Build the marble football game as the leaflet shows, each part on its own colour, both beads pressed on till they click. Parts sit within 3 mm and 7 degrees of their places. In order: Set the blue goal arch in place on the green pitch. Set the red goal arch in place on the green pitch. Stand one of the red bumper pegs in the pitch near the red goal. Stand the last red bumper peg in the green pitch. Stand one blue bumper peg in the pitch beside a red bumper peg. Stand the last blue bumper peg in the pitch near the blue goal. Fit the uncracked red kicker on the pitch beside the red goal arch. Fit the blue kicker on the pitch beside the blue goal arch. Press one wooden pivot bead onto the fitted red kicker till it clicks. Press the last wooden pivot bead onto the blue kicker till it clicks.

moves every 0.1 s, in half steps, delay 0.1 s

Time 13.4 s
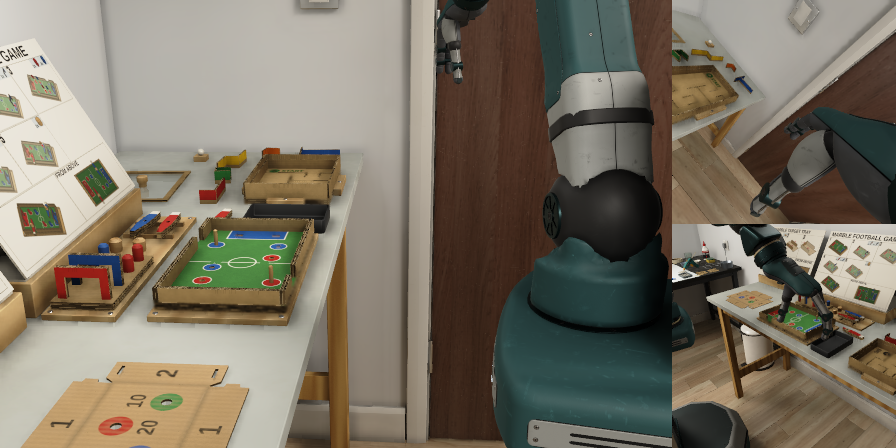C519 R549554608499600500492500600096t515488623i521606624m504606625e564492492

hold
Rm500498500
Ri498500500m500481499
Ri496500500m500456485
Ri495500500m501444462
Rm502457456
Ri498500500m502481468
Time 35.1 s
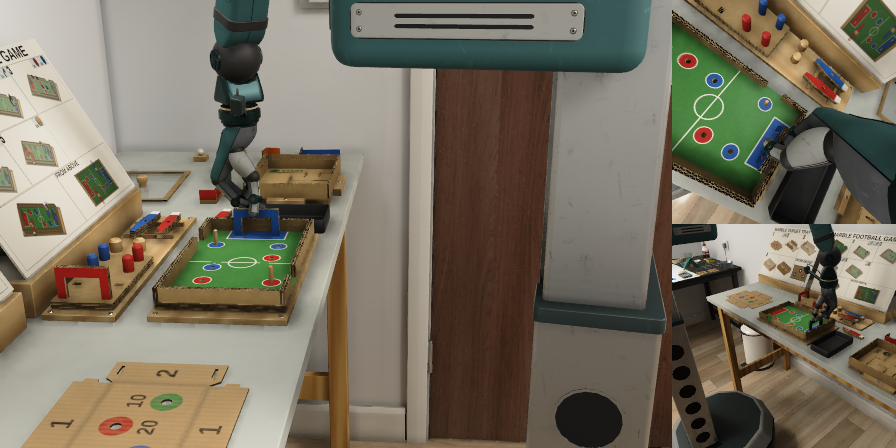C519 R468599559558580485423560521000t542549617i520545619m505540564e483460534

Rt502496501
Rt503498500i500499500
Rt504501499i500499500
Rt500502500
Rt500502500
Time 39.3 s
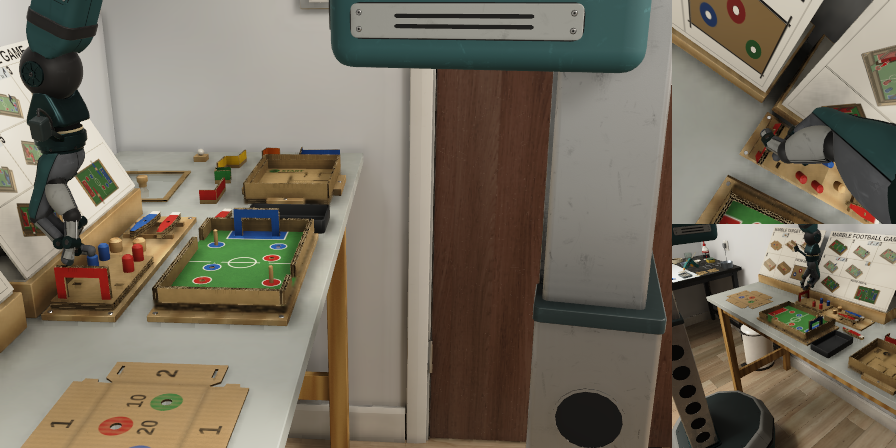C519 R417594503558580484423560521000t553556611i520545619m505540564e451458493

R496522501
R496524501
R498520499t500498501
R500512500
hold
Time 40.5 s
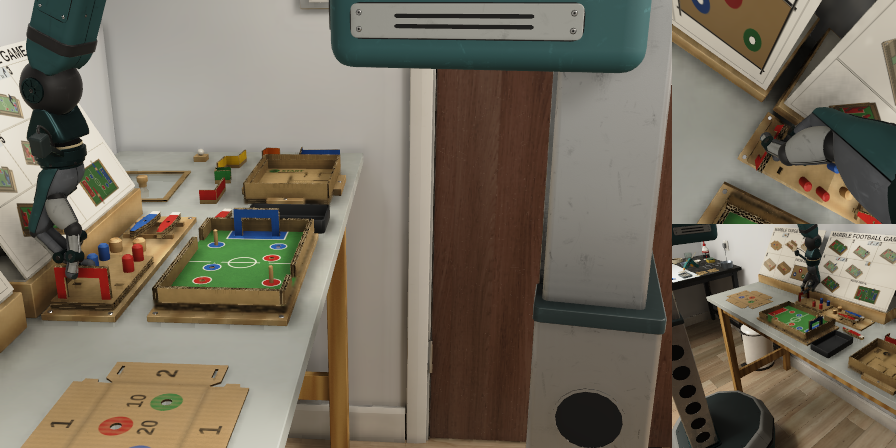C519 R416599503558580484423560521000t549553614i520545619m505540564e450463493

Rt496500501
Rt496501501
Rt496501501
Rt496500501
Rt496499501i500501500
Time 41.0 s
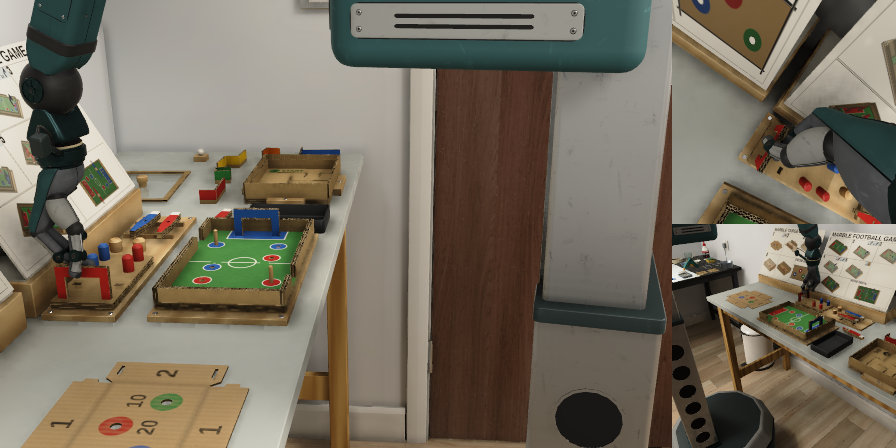C519 R416599503558580484423560521000t544553616i520545619m505540564e450463493

Rt496498501
hold
Rt496498502
Rt496500501
Ri500500501
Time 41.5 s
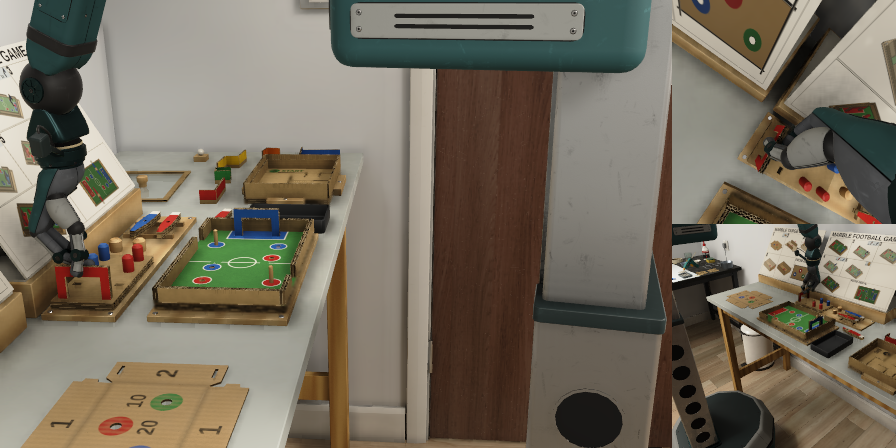C519 R416599503558580484423560521000t541552616i520545619m505540564e450463493

hold
hold
R500490500
R500478500
R502466501
R506458500
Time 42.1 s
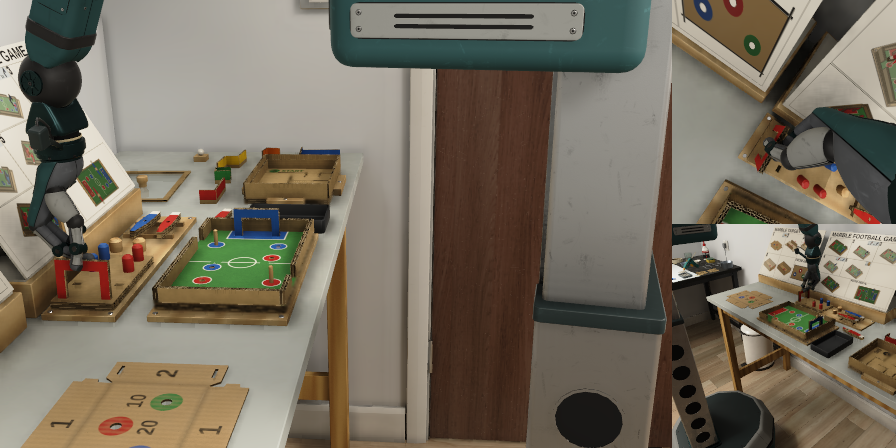C519 R416596503558580484423560521000t541552616i520545620m505540564e451461493

R532456505
R560458511500502500500
R583474513
R595492515
R596500516499504497500
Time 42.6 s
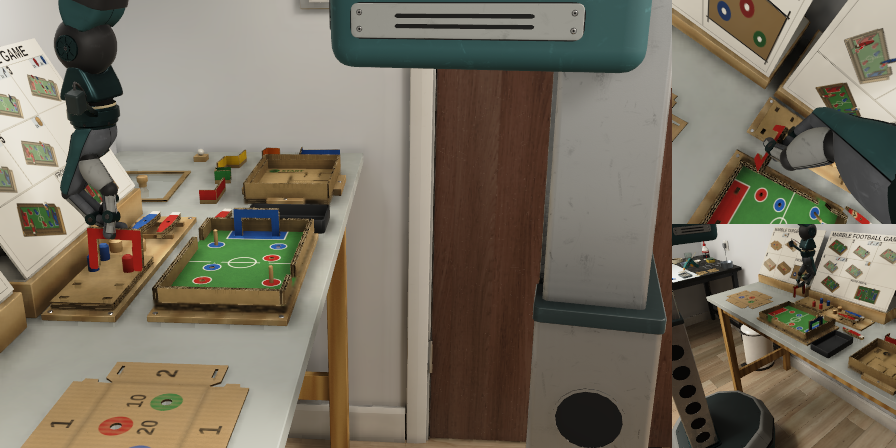C519 R430587505557580484423559522000t541552616i520545620m505540564e456448496

R596500516499506497500
R599500515500506500500
R597502514500506500500
R586512514500508500500
R569524510498508499500
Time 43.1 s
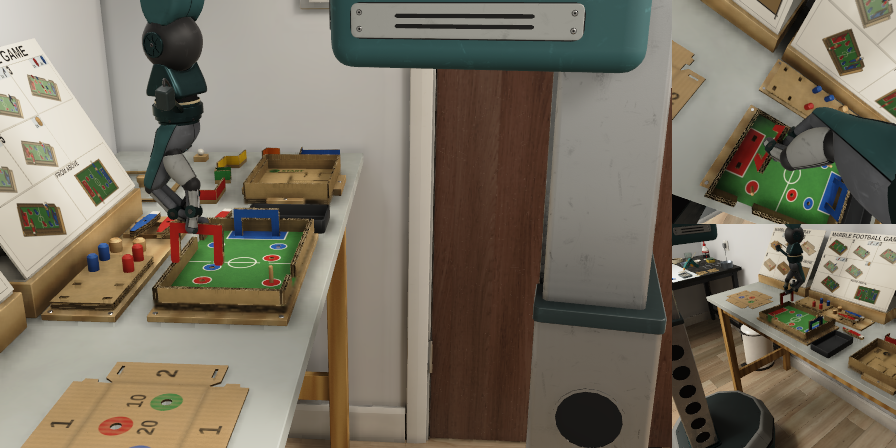C519 R456587509556580481424560526000t541552616i520545620m505540564e463442505

R540530506
R514528503
R503518499500500500500
R500506500
hold
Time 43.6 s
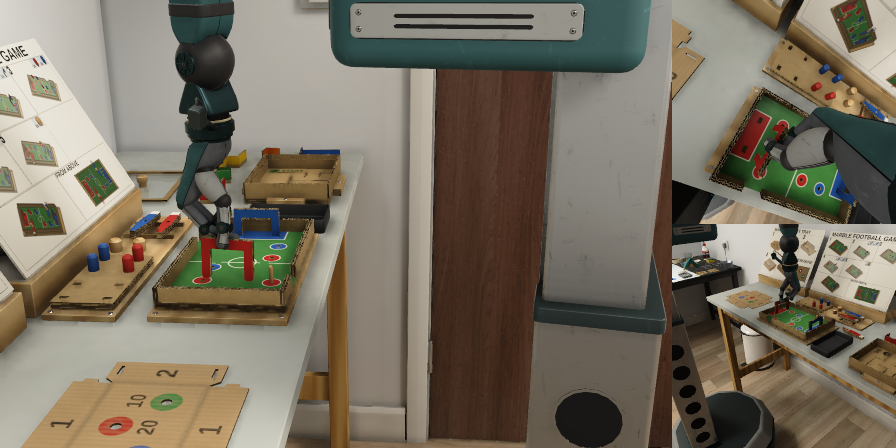C519 R463593510556580479425560528000t541552616i520545620m505540564e465446511

hold
hold
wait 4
R498502489500496500500
R496504475500490500500
R494506470500488500500
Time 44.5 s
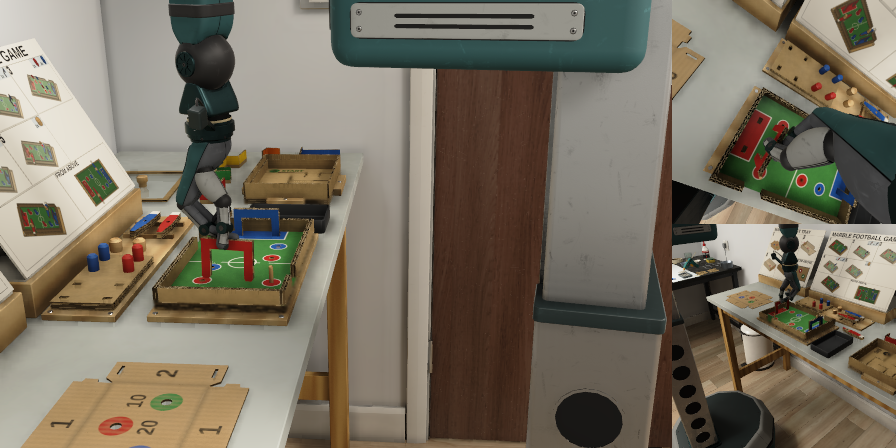C519 R463594509556580479425560528000t541552616i520545620m505540564e464447510

R493506472500490500500
R495508479500492500500
R498512487500494500500
R500512494
R499510497
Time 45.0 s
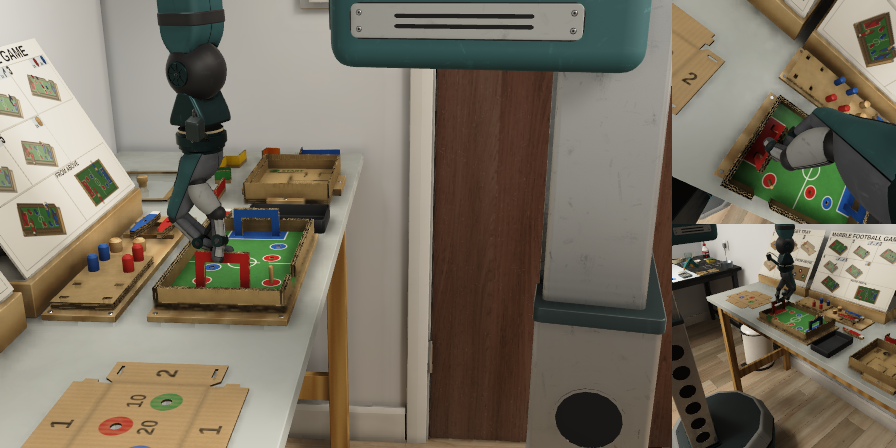C519 R462596503558580484423560521000t541552616i520545620m505540564e460449505

R500506500
hold
R500500500
hold
hold
R499504497
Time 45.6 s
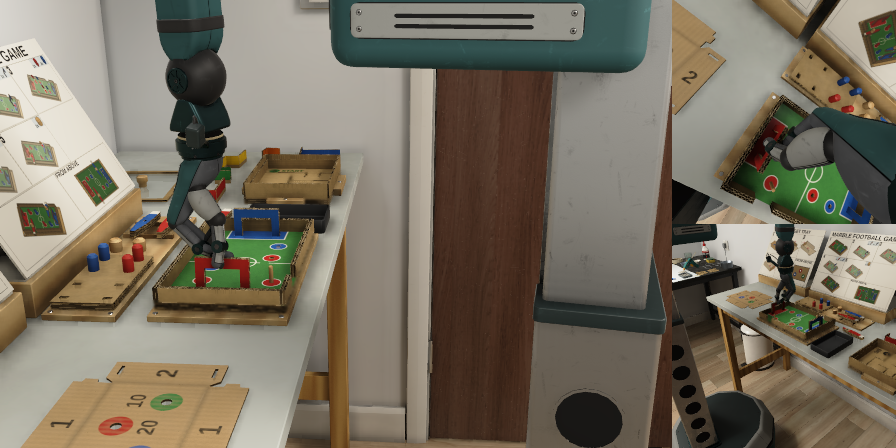C519 R462597503558580485423560521000t541552616i520545620m505540564e460450505

R499506496500498500500
R499508496
R499508497500498500500
hold
R501502498
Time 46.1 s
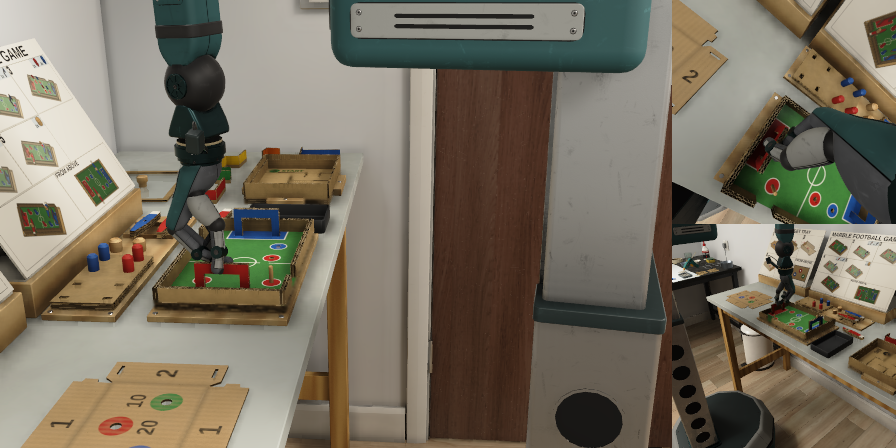C519 R462599502558580485423560520000t541552616i520545620m505540564e459451505

hold
hold
Rt502495502
Rt502494502
Rt502494502
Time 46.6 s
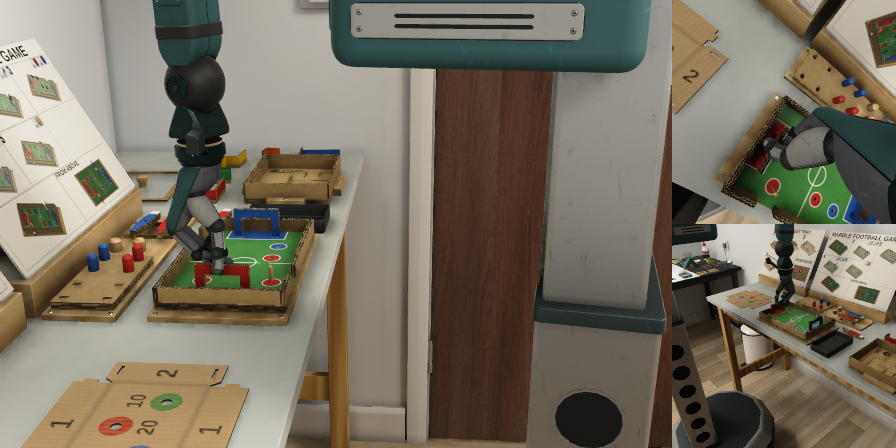C519 R462599502558580485423560520000t542550617i520544620m505540564e459452505

Rt503495501
Rt504498500
Rt502501500
hold
Rt500502500
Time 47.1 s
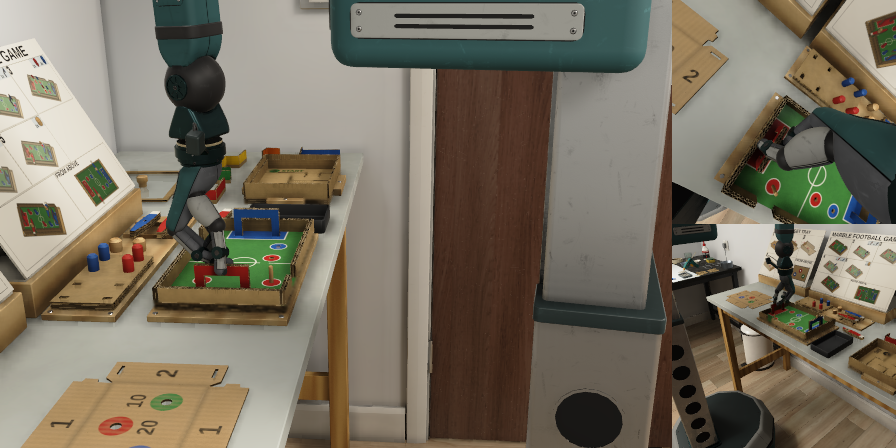C519 R462599502558580485423560520000t546545618i520545620m505540564e459452505

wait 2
R501494503t505501499
R501488503
R501482503
R500476500t504500499
R500472500t504500498
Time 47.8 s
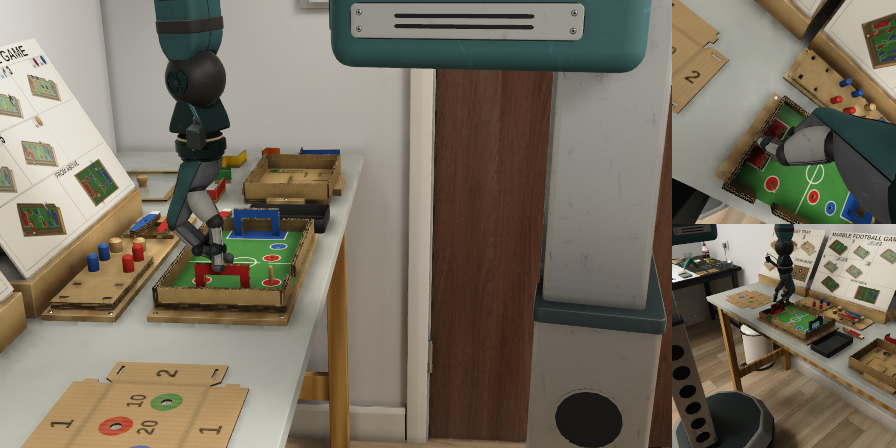C519 R462597502558580485422560520000t551547617i520545620m505540564e460449505

R500472500t504500498
R500482500t504500498
Rt503500499
Rt503500499
hold
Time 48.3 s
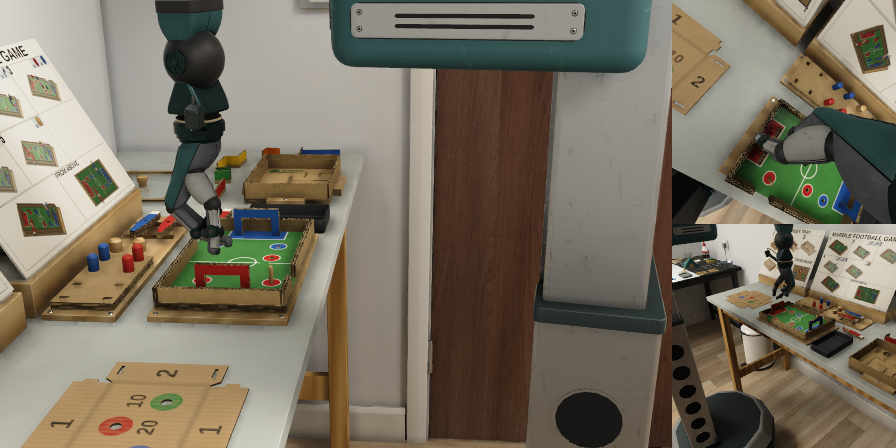C519 R462592502558580485422560520000t557547615i520545620m505540564e461444504

R497500501500502500500t491494505i498511504m501503510
R489500507502504505500t464482510i496520505
R476500515506506513500t466481509
R455500524511510521500t475486505i497511502
R439500533516514531500t484495501
